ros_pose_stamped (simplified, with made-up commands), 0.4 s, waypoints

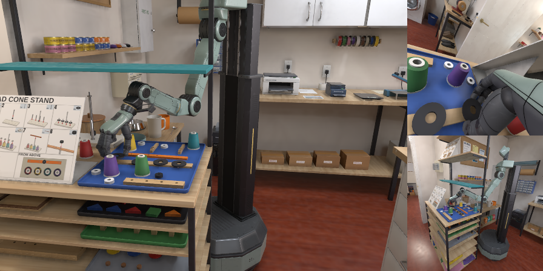R 708 219 901, 4 3 -100, 99 13 5, 48, tips 20 21 149, 30 88 150, 8 89 149, -14 50 71. Base. Camera 1096 1293 1327, -57 -76 -31, -80 60 0
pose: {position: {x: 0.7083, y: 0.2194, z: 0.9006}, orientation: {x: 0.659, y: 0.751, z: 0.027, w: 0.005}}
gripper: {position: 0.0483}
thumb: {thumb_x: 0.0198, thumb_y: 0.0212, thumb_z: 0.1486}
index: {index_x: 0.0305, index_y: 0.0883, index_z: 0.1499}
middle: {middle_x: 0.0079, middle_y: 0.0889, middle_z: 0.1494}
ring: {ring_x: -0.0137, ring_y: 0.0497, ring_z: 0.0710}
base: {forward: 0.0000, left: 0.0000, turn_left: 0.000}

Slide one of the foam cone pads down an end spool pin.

pose: {position: {x: 0.7223, y: 0.1262, z: 0.9424}, orientation: {x: 0.655, y: 0.728, z: 0.195, w: 0.055}}
gripper: {position: 0.0333}
thumb: {thumb_x: 0.0196, thumb_y: 0.0255, thumb_z: 0.1479}
index: {index_x: 0.0309, index_y: 0.0863, index_z: 0.1491}
middle: {middle_x: 0.0078, middle_y: 0.0873, middle_z: 0.1489}
ring: {ring_x: -0.0137, ring_y: 0.0496, ring_z: 0.0715}
